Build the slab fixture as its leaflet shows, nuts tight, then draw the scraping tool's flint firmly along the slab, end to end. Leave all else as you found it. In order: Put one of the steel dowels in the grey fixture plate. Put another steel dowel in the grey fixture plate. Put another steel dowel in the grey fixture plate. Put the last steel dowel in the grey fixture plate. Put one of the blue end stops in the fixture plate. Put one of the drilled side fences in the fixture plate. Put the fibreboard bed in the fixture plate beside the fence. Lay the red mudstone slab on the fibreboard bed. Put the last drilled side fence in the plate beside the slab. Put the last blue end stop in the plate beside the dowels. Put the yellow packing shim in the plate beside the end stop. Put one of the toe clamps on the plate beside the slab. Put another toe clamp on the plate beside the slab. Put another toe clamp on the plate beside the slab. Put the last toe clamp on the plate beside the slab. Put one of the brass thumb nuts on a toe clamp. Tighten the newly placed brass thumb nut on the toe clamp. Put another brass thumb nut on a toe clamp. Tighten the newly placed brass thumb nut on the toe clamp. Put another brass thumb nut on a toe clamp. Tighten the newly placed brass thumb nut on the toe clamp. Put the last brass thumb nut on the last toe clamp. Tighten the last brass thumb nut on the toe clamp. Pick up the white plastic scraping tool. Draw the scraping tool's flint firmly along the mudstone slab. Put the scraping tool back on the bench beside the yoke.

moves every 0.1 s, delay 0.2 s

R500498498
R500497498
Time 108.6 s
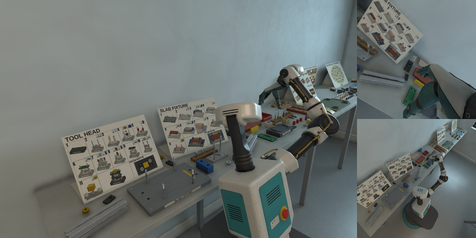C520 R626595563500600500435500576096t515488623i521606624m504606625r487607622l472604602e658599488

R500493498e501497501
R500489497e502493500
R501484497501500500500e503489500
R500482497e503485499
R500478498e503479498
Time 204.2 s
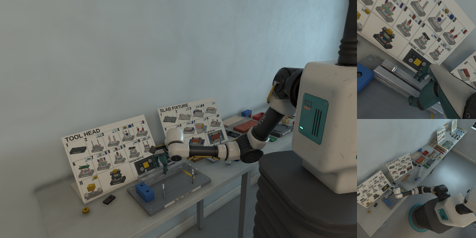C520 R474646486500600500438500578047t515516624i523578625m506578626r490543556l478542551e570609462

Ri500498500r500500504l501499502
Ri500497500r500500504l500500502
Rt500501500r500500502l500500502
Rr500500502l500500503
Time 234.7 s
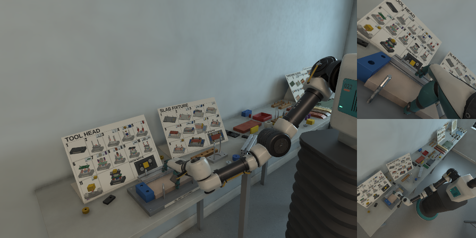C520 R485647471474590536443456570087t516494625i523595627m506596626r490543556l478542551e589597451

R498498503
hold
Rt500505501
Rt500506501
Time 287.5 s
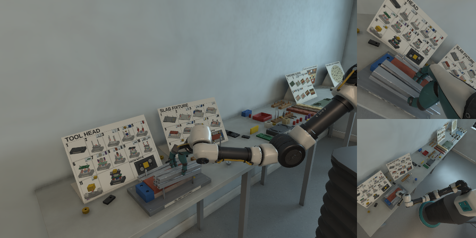C520 R495629460493600507438490578043t515514625i524572625m506573626r490543556l478542551e594596432

R500499499t500497500r500498506l501498506
Rr500499503l500499503
Rt500503500r500497504l500500502
Rr500498503l500500502
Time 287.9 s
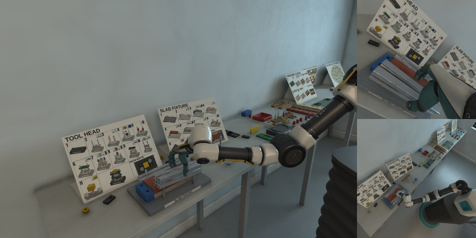C520 R495629460493600507438490578065t515505624i524585626m506586626r490542559l478540554e594596432

Rr500499503
hold
Rr500500502l501500502
Rr500501502
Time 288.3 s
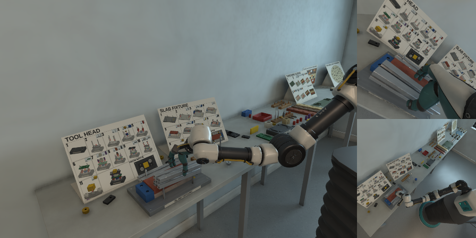C520 R495629460493600507438490578063t515508624i523585626m506586626r490539565l479540559e594596432

hold
R508499503l500499501
R520500511
R530502518501499500500
R534502522
R532503520
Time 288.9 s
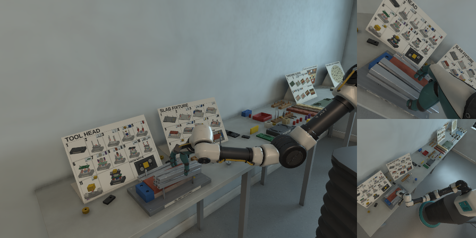C520 R500630463493600507438490578063t515508624i523585626m506586626r490540566l479539560e599601435

R527502517500499500500
R518501510
R509499504
R503498500
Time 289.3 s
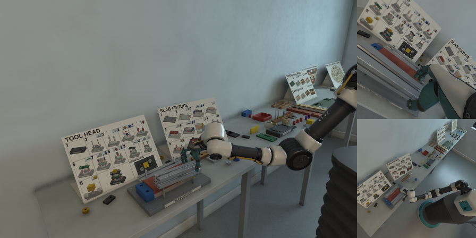C520 R511631471493599508437490577063t515508624i523585626m506586626r490540566l478539560e608607443

hold
hold
Rt500505500i500495500m500495500
hold
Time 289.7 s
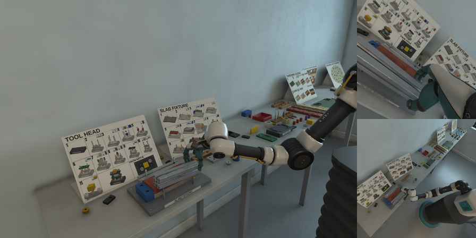C520 R512631472493599508437490577063t515508624i523585626m506586626r490540566l478539560e609607443

Rm500495500
Rt500504500i500495500m500494500
Rt500504500i500495500m500494500
Rt500504500i500495500m500494500
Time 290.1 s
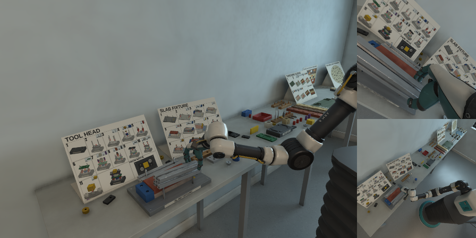C520 R512631472493599508437490577054t515512625i523581626m506581626r490540566l478539560e609607443

Rt500504500i500495500m500498500
Rt500504500i500499500m500500499
Rt500504500
Rt500501500i500501500
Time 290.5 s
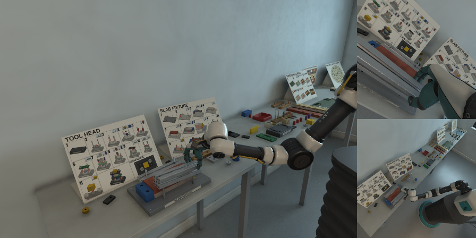C520 R512631472493599508437490577045t515516625i524576626m506576626r490540566l478539560e608607443

Rt501515497i499490498m500491498r500500498l500501498
Rt503530491i499482496m499483495r500500497l501500497
Rt504541484i498475493m499477492
Rr500500497l501501497
Rt504541484i497476493m500477492r500500497l501501497
hold
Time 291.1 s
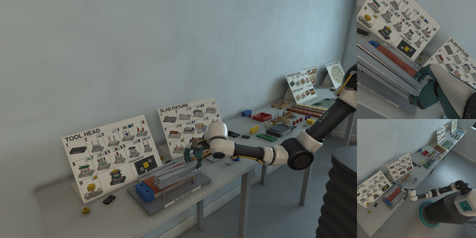C520 R512631472493599508437490577039t515521624i524575625m506575625r490540564l479539557e609607443

Rr500500497l500500498
hold
R501496499r500501497l500500498
R501495499
R501494499
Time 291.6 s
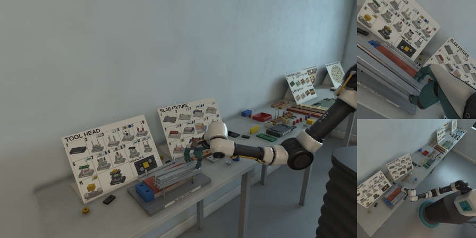C520 R512631472493599507437490577039t515521624i523575625m507575625r490540560l479540554e608607443

Rr499501498l500501499
hold
hold
R501493499t505541483m498478492r500501499l500501499
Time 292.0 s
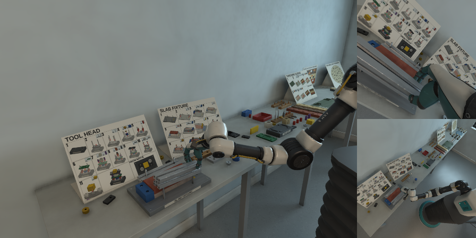C520 R512631472494600507437490577039t515521624i523574625m507575625r490541557l479541552e608607443

R501491499
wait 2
R502489499
R502488499
hold
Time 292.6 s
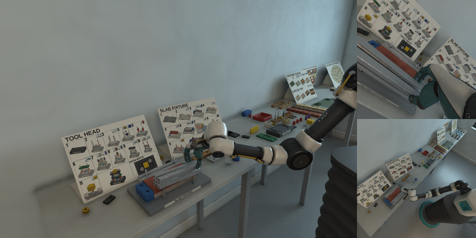C520 R512631472494600507437491577039t515521624i523574625m506575625r490542556l478542551e608607443

R502488499
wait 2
R501487499
R501485499
hold
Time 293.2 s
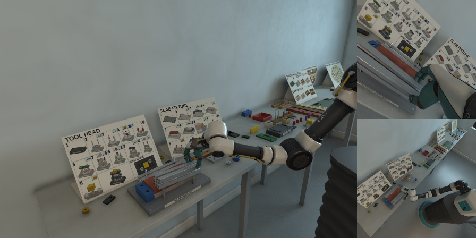C520 R512631472494600507436491577039t515521624i523574625m506575626r490542556l478542551e609607443

R502491499t505542482i499484495m500484493r500501500
R501504499500500498500t502516493i500489498m500492499
Rt498483510i502507504m501507507r500498510l501497509
R501502499i501505503m501507507
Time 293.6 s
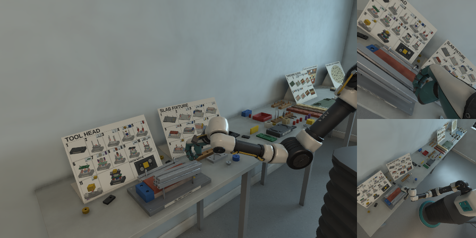C520 R512626472492599508437489577000t517551614i522558621m505554618r490543556l478542551e608606444

Rt498487508i500501502m501504505
Rt499499503i500498501m500498502l500500502
R502498498m500496500
Rt500505500i500495500m500495500
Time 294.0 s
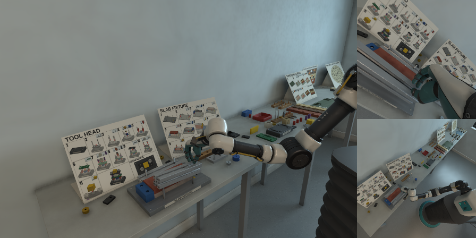C520 R512627472494599508437490577009t515537624i523563625m506560625r490540565l479539559e607606443

Rt500504500i500495500m500495500
R499495498t500490500i500504500m500508500
R494486494t500476500i500518500m500520500
R485480487t500468499i500526500m500526500
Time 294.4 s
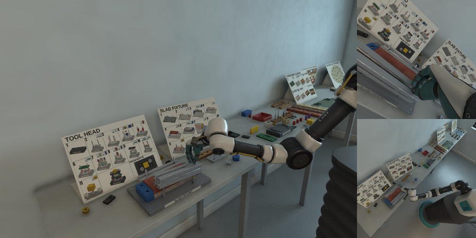C520 R512627472494599508437490577000t515542625i523557625m506553626r490541566l479539560e607606443

R472483477i500522500m500523500
R460491469
R454495464t500495500
R453496463
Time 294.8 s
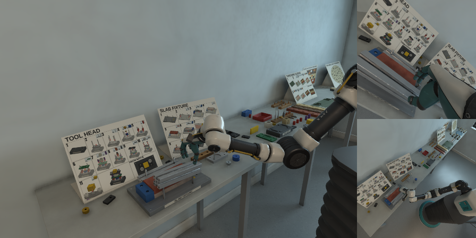C520 R506622467494599508437490577051t515513624i523580626m506579626r490541566l479539560e601602439

R457496466500501501500
R461496469
R467496474
R473496479
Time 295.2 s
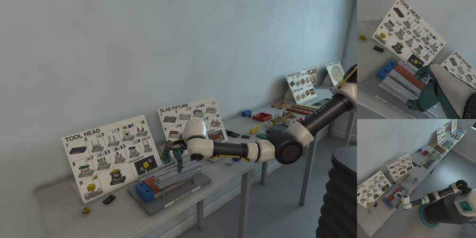C520 R488621453494600508437490577062t515508624i524585626m506585625r490541566l479539560e587588427

R485497487
R495497494
hold
hold
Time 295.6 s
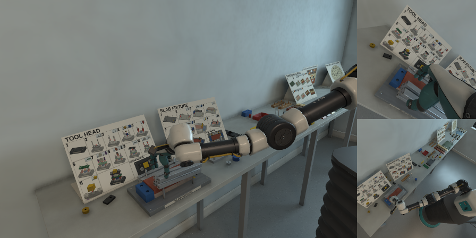C520 R477620444494599508437490577062t515508624i524585626m506585625r490541566l479539560e577572421

hold
hold
hold
R502498500 B501500500
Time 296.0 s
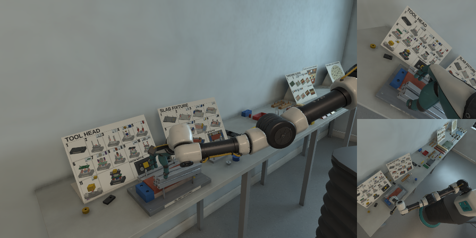C520 R477621443493599508437490577062t515508624i524585626m506585625r490541566l479539560e577572421

R504498501 B502501500
R506498503 B504503500
R508498503 B506504500
R509498504 B508505500
R510499505 B510505500
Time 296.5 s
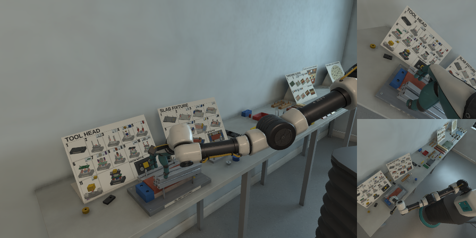C520 R477621444493599508437490577062t515508624i524585626m506585625r490541566l479539560e577574421

R512499508 B511506500
R513498508 B513507500
R515498509 B513508500
R515498507 B514508500
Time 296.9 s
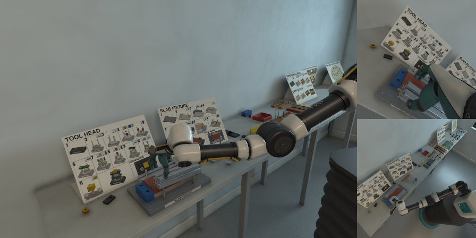C520 R477621444493599508437490577062t515508624i524585626m506585625r490541566l479539560e577580420

R516498508 B514508500
R516498509 B514509500
R515498510 B514509500
R515498509 B514508500
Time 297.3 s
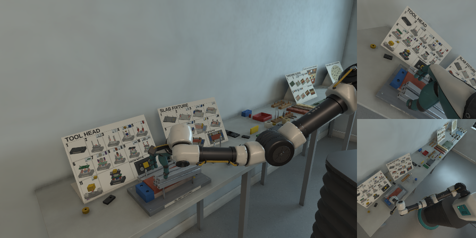C520 R477620443493599508437489577062t515508624i524585626m506585625r490541566l479539560e576588418

R514498508 B514507500
R513499508 B512507500
R512498507 B511507500
R512498506 B510506500
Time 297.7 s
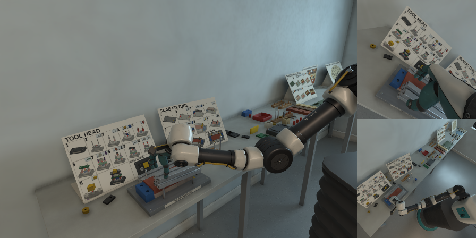C520 R477621443493599508437489577062t515508624i524585626m506585625r490541566l479539560e575592417

R510497504 B508505500
R507498503 B506504501
R506498502 B505503501
R504498501
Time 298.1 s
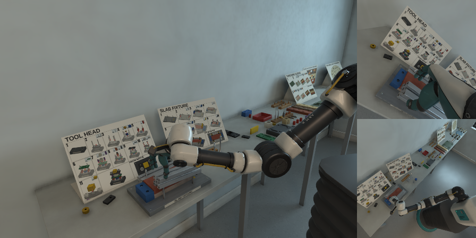C520 R477621443493599508437490577062t515508624i524585626m506585625r490541566l479539560e574596416

hold
hold
hold
hold
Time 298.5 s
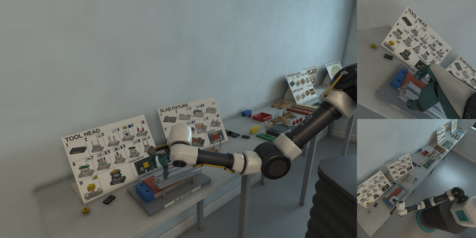C520 R477621443493599508437490577062t515508624i524585626m506585625r490541566l479539560e574596416

hold
R500505499
R501513500
R501518500
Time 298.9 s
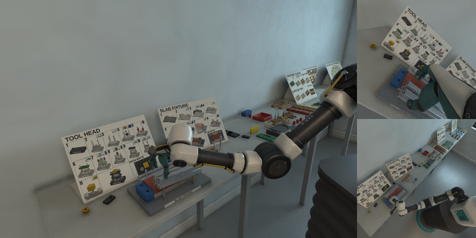C520 R477621443493599508437490577062t515508624i524585626m506585625r490541566l479539560e574596416

R501516500
R501509499
hold
R501498499
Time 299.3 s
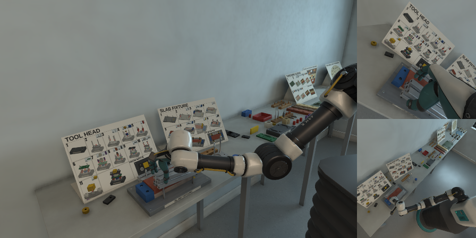C520 R477628444493599508437490577062t515508624i524585626m506585625r490541566l479539560e575597416

R501498499
hold
Rt500506500i500495500m500495500
hold
Rt500506500m500495500
Rt500504500i500495500m500495500
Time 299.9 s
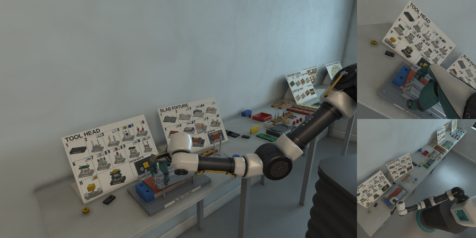C520 R477628443493599508437490577060t515509624i524584626m506584625r490541566l479539560e575597416

Rt500504500i500495500m500495500
Rt500504500i500495500m500495500
Rt500504500i500495500m500495500
Rt500499500i500495500m500495500
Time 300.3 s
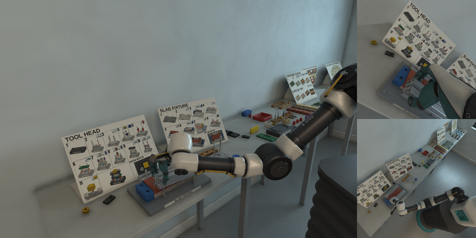C520 R477628443493599508437490577045t515516625i523576626m506577626r490541566l479539560e575597416

Rt500500499i500499500m500499500
Rt501517497i499493498m500493497r500500499l500500499
Rt503534491i499485496m500486495r500500497l501500497
Rt504544484i498479494m499480492
Rr500500497
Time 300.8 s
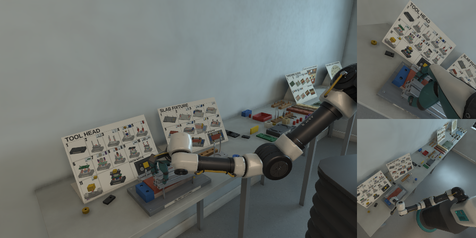C520 R477628444493599508437490577041t515518624i523573625m506573625r490541565l479539559e575597416

Rt504543484i498477494m499478492r500500497l501500497
hold
Rr500500497
Rr500500497l500500498
